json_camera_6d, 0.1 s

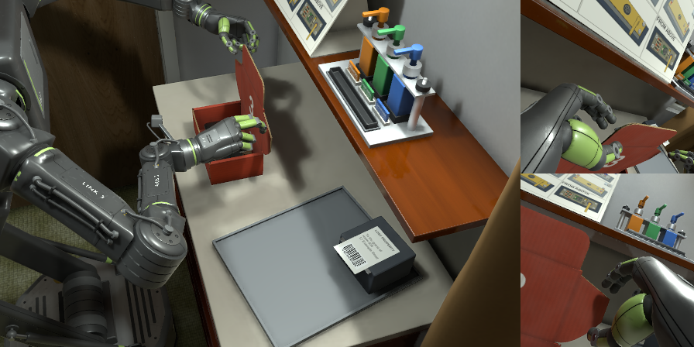R -25 -82 1188, 64 7 77, 65 -58 -49, 57, tips 15 10 124, 23 83 126, 6 82 125, -10 40 66, -21 39 59. L -45 -311 1314, 26 85 -46, -96 18 -20, 24, tips 15 -27 124, 23 -66 125, 6 -66 125, -10 -40 66, -21 -39 60. Base. Camera 1781, 1 -69 -72
{"right": {"position": [-0.025, -0.082, 1.188], "rotation": [-0.412, -0.810, 0.417, 0.651, -0.582, -0.487], "gripper": 0.057, "thumb": [0.015, 0.010, 0.124], "index": [0.023, 0.083, 0.126], "middle": [0.006, 0.082, 0.125], "ring": [-0.010, 0.040, 0.066], "little": [-0.021, 0.039, 0.059]}, "left": {"position": [-0.045, -0.311, 1.314], "rotation": [0.090, -0.492, -0.866, -0.961, 0.184, -0.205], "gripper": 0.024, "thumb": [0.015, -0.027, 0.124], "index": [0.023, -0.066, 0.125], "middle": [0.006, -0.066, 0.125], "ring": [-0.010, -0.040, 0.066], "little": [-0.021, -0.039, 0.060]}, "base": [0.000, 0.000, 0.000]}

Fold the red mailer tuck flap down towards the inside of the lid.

{"right": {"position": [0.012, -0.073, 1.172], "rotation": [-0.458, -0.800, 0.387, 0.554, -0.598, -0.580], "gripper": 0.060, "thumb": [0.015, 0.009, 0.124], "index": [0.023, 0.085, 0.125], "middle": [0.006, 0.084, 0.125], "ring": [-0.010, 0.040, 0.067], "little": [-0.021, 0.039, 0.059]}, "left": {"position": [-0.043, -0.305, 1.309], "rotation": [0.091, -0.491, -0.866, -0.961, 0.184, -0.205], "gripper": 0.024, "thumb": [0.015, -0.027, 0.124], "index": [0.023, -0.066, 0.125], "middle": [0.006, -0.066, 0.125], "ring": [-0.010, -0.040, 0.066], "little": [-0.021, -0.039, 0.060]}, "base": [0.000, 0.000, 0.000]}
